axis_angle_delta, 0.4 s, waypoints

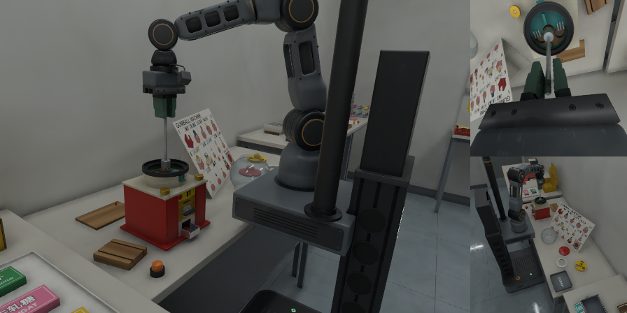R 352 274 336, -1 0 -100, 13 99 0, 16. Base. Camera -221 855 464, 50 -82 -29, -85 -53 5

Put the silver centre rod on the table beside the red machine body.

position: 0.0 0.0 0.0; rotation: -0.02 0.00 -1.00 49.1
base: 0.0 0.0 0.0
